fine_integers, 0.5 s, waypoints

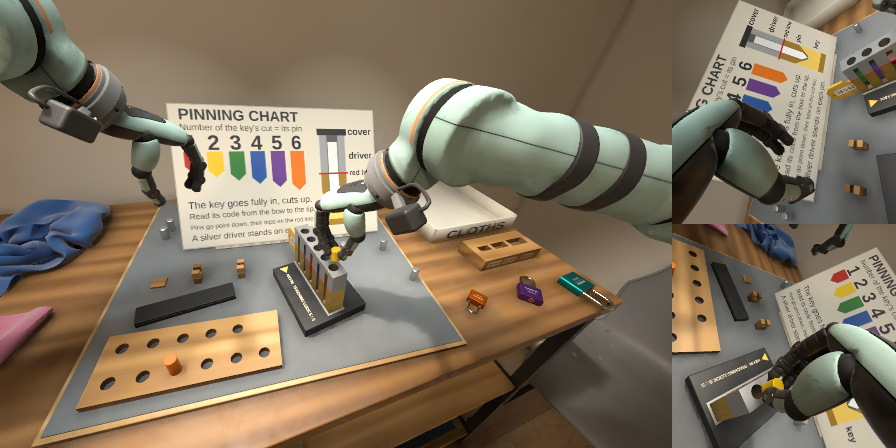R 515 -115 143, -1 0 -100, 76 65 0, 7, tips 13 29 103, 18 48 105, 3 48 105. L 608 84 196, 7 4 -100, -73 68 -2, 36, tips 13 -15 105, 18 -64 105, 3 -64 106. Base. Head -16 17. Camera 258 -26 374, 78 -26 -57, -26 -96 9
51502,-11539,14344,-13207,-28442,5,672,1279,2865,10310,1807,4832,10488,296,4763,10534,60814,8429,19596,-12262,28091,174,3627,1296,-1492,10452,1765,-6383,10535,310,-6374,10553,0,0,0,-2745,2901

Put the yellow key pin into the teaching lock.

51462,-11437,13905,-13257,-28518,-42,0,1307,3427,10216,1768,4528,10425,324,4494,10411,60798,8477,19609,-12263,28089,173,3629,1268,-1444,10451,1718,-6378,10535,315,-6310,10522,11,-1,-2,-2743,2902
